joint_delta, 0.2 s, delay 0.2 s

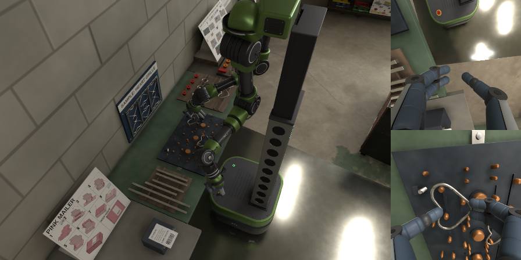R joints -44 -1 76 -32 -51 -121, 387 20 845, -7 0 -100, -100 0 7, 43, tips 0 -30 129, 12 30 131, -12 30 131. L joints 76 -22 106 -40 -82 -91, 71 472 919, 0 0 -100, -94 34 0, 22, tips 0 20 146, 12 -19 147, -12 -19 147. Torso joints 833. Base. Camera -177 1124 2211, 30 -57 -76, -91 -42 -4

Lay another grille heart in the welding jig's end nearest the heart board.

R498510474494514513485t500510496i500492498m500492498 L500500500500500500501t500500500i500500500m500500500 B500500500
